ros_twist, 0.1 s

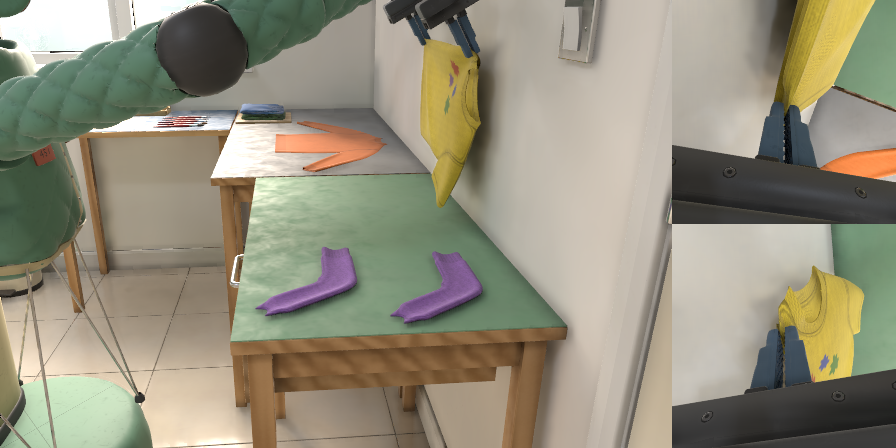R 1012 -127 1146, 50 0 -87, -87 -1 -50, 5. L 1009 262 1145, 49 1 -87, -87 -1 -49, 3. Base. Camera 670 -1247 1220, 7 93 -35, 100 -8 0

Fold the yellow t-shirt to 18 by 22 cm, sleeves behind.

right_twist: {linear: {x: -0.012, y: 0.004, z: -0.060}, angular: {x: 0.00, y: 0.00, z: 0.00}}
right_gripper: {position: 0.002}
left_twist: {linear: {x: -0.014, y: -0.003, z: -0.058}, angular: {x: 0.01, y: -0.04, z: 0.01}}
left_gripper: {position: 0.001}
cmd_vel: {linear: {x: 0.000, y: 0.000}, angular: {z: 0.00}}
